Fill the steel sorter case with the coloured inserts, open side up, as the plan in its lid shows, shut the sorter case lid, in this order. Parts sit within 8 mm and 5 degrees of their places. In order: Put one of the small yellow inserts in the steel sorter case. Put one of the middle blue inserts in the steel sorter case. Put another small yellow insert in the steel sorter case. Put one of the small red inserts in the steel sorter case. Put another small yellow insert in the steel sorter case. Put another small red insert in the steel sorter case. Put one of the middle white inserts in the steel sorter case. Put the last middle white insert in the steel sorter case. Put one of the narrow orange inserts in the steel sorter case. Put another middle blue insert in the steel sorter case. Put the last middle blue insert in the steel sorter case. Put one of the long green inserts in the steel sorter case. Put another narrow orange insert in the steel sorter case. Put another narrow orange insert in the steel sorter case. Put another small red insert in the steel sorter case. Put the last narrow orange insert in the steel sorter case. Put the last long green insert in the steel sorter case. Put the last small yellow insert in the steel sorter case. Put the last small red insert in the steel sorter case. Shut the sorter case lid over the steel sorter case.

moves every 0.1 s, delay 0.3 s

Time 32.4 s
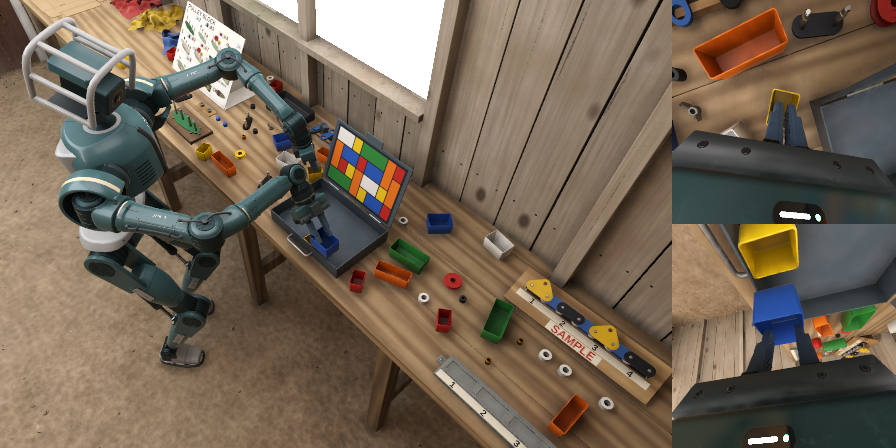C551 R498796475542579455574500568029e422751446 L489810567529596505518500402005e419730608

R500507500
hold
hold
hold
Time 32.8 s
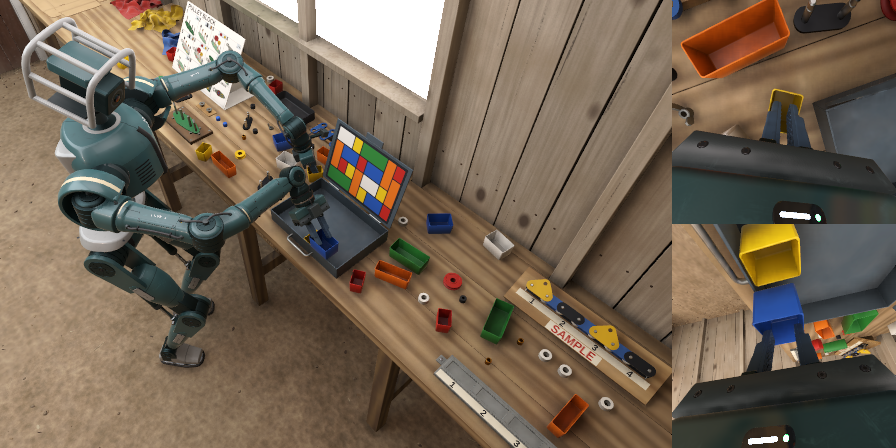C551 R498798475542578454574500568029e422752446 L489813567529596505518500402013e419733608

hold
R499499501
R499494501
R500489500
R500489500
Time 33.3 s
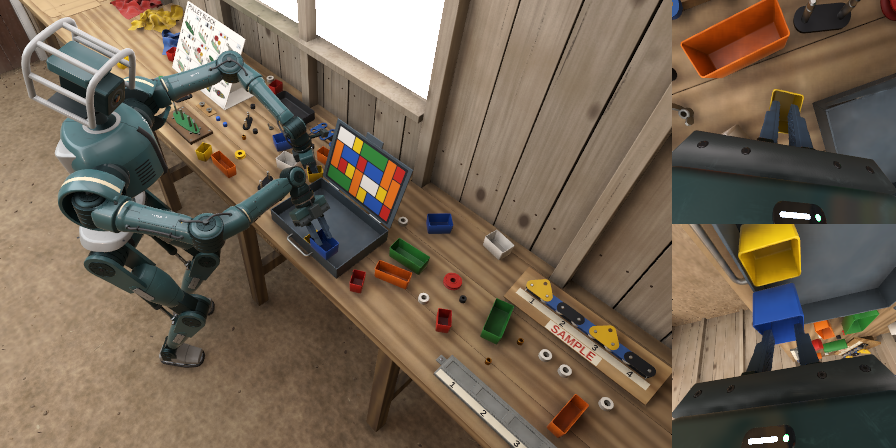C551 R498799475542578454574500568029e422752446 L489813567529596505518500402014e419733608

hold
R500499500
hold
hold
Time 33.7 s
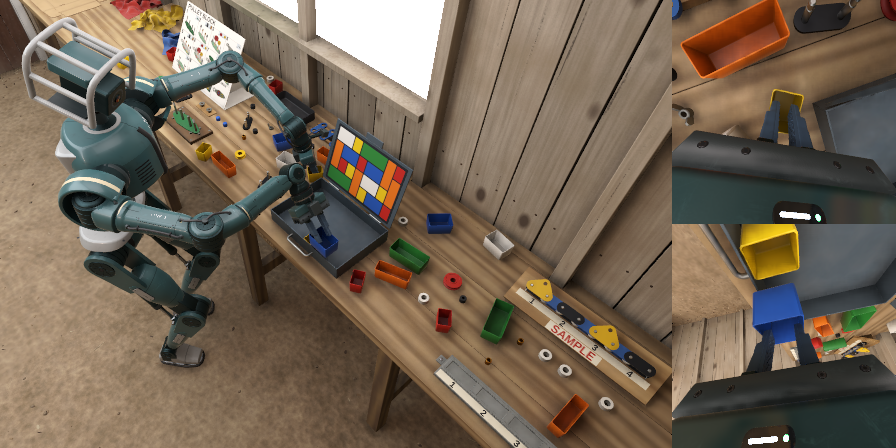C551 R498795475542578454574500568029e422751446 L489813567529596505518500402014e419733608

R500504500
R500508500500501500500
R500511501
R500512501
R500507500
